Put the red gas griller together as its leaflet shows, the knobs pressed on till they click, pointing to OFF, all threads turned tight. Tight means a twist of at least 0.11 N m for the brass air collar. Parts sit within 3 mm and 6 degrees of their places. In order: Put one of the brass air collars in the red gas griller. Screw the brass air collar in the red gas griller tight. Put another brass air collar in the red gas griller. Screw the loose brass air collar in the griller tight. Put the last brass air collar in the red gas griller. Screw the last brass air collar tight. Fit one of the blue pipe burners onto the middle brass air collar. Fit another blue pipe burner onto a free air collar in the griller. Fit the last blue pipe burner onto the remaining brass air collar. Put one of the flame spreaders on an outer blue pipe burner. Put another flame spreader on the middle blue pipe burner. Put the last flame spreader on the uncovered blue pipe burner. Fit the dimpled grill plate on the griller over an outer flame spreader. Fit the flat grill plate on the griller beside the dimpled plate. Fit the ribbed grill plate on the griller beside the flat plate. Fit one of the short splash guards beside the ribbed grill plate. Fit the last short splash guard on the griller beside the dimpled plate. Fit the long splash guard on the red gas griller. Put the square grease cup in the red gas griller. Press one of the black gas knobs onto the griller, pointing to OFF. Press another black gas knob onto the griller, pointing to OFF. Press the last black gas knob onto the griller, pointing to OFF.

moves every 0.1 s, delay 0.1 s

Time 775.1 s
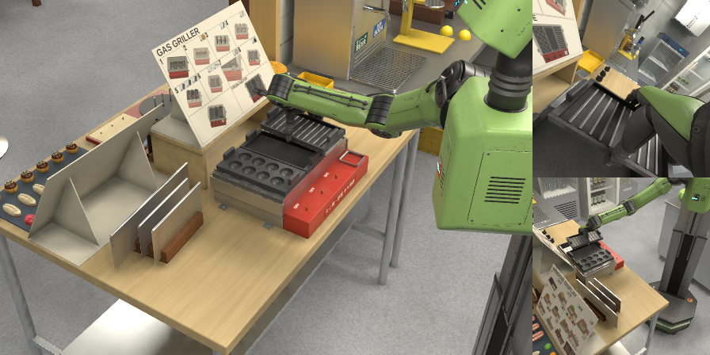C537 R521758650501600508561493579096t515498625i521616617m504616619r487616616e571710591

R507504534501495502500t500537499r501496502
R507510531501495503500
R506515523501496504500
R504517514501496504500m500489502r501494502
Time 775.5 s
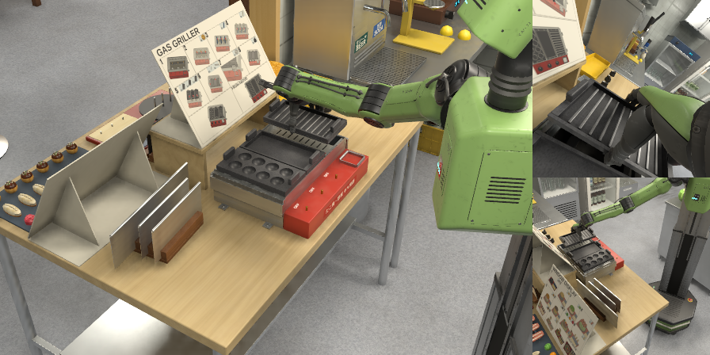C537 R524760665500600506556495583096t515498625i521616617m504616619r487616616e567705594

R502511505
hold
hold
hold
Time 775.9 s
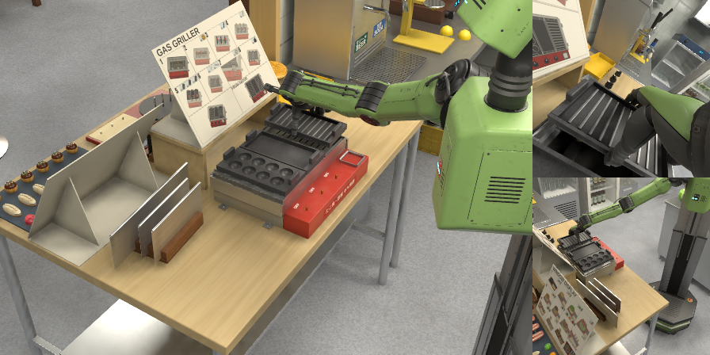C537 R525767671496600506552497585096t515498625i521616617m504616619r488616616e566704593

hold
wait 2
R500496500
hold
Rt499537499r500495502
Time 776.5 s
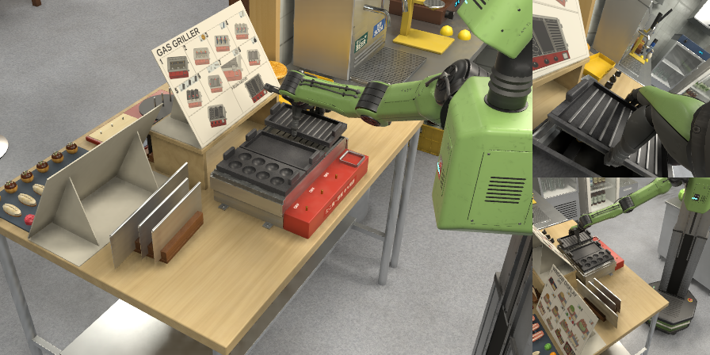C537 R525767671496600507552496585096t515498625i521616617m504616619r488616616e566704593

hold
hold
R499499499501500501500
R499502500502499502500
R499504500502499502500
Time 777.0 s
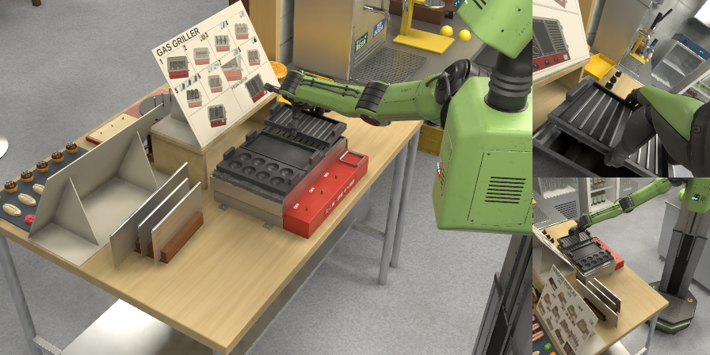C537 R525767671494600508552496585096t515498625i521616617m504616619r487616616e566704593

R500503500
R500502499500500501500
R500501499
R500501499
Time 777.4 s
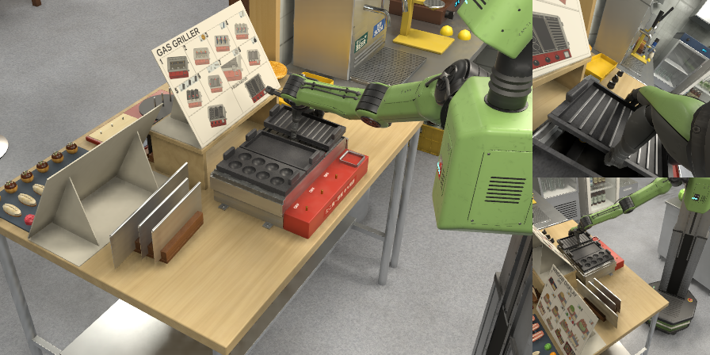C537 R525770672492599508552497586096t514498625i521616617m504616619r487616616e566705593

R501501499500500500500
R502500498
R502498497501500499500
R503498497
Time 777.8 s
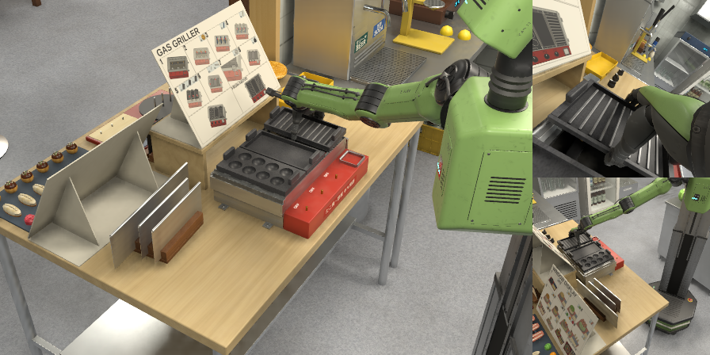C537 R525771671492599508552497586096t514498625i521616617m504616619r487616616e565705593

R504498497501500499500
R502499498499500499500
R502500499498500499500
R501500499497500500500
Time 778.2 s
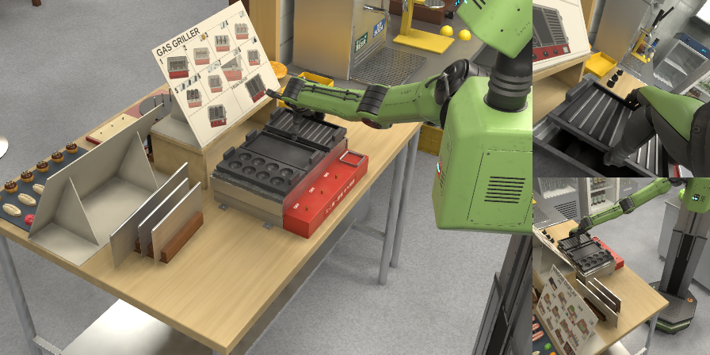C537 R526771671494600508551497586096t516498625i522616617m504616619r488616616e566705593

R501502499497500500500t499528501i500487505m500491502r500497501
Rt499509501i500496502m500497501r500499500
R502500500t500499500i500501500m500501500r500501500
R502500501500500500500t500498499i500502498m500502498r500502499
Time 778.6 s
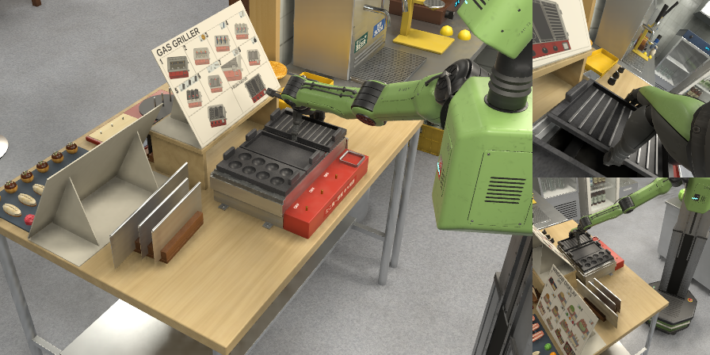C537 R526772671493600505551499586096t516497625i522617617m504616619r488616616e563703593

Rt499497498i500503497m500503497r500503498
R502500501t499497498i500504496m500505496r500505496
Rt499490497i499500501m500498503r500497502
R501500502t499489497i499495505m500498503
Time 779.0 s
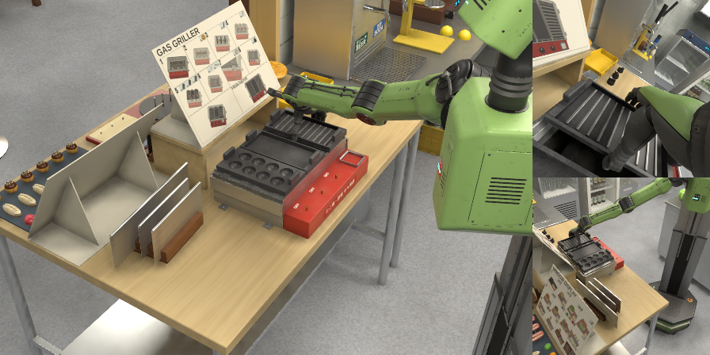C537 R526772671493600505551499586096t516492623i522620614m504620616r488620614e563703593

Ri499493506m500496503
R500500501i500496503m500496502
R501500501t500497498i500498501
R501500501500500500500
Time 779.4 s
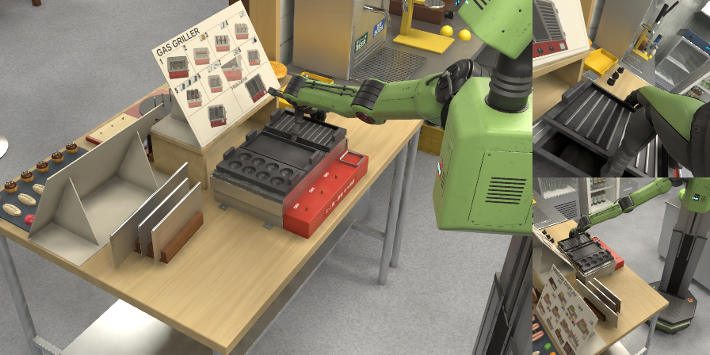C537 R527772672493600504551500586096t515482620i521614619m504615620r488615617e563702593

R501500502
hold
R500499501
hold
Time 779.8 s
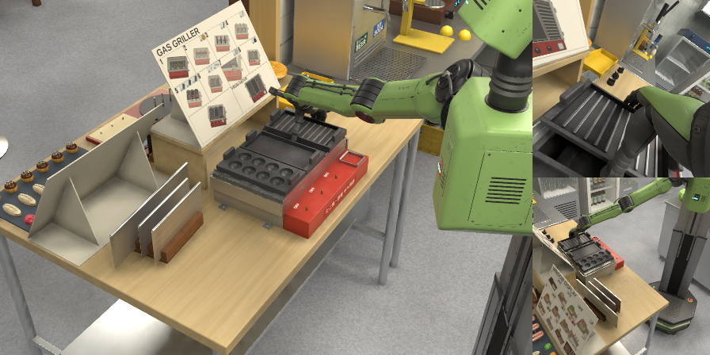C537 R527772673493600504551500586096t515480618i521614619m504614620r488615617e562702593

R500499500500500500500
R500500500
hold
R500499501500501501500
R498495502498504503500
R497491503496506505500
R496493499496504503500
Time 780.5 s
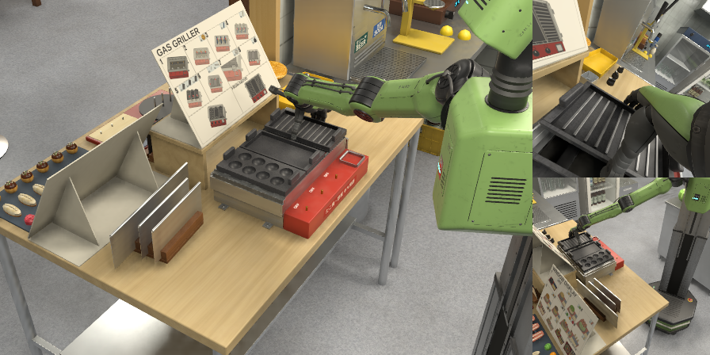C537 R527771673491600503553502585096t515480618i521614619m504614620r488615617e561700594

R496497494497501500500
R496499491497500498500
R497498492497500498500
R496499491497500498500
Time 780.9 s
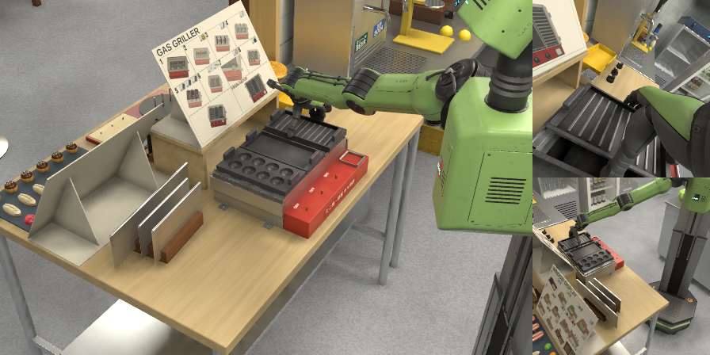C537 R525770672489599499556507582096t515480618i521614619m504615620r488615617e557696594

R496499491498500498500i500499501m499499501
R496499490498499498500
R497499491498499498500
Ri500498501m500498501
